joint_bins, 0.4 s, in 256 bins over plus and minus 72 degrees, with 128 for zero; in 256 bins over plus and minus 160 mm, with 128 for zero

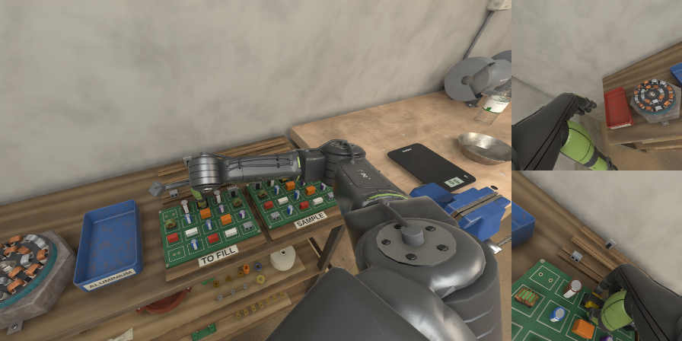R joints 58 48 -70 112 33 -85 80, 501 -214 31, 1 2 -100, 94 -33 0, 9, tips 14 31 124, 15 63 125, 7 45 63, -10 43 56, -22 42 51. L joints -10 119 26 104 105 -63 28, 457 373 330, 0 0 -100, -100 0 0, 96, tips 15 12 123, 21 -106 124, 4 -106 125, -13 -107 122, -28 -104 102. Torso joints 434. Base. Head -42 43. Camera 78 -52 547, 55 -48 -68, -66 -75 0

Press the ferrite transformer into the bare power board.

131 129 131 131 132 123 127 0 128 128 128 128 128 128 128 128 128 128 128 128 128 128 128 129 127 128 129 128 128 128 255 128 128 128 128 128 128 128 128 128 128 128 128 128 128 128 128 128 128 128 128 128
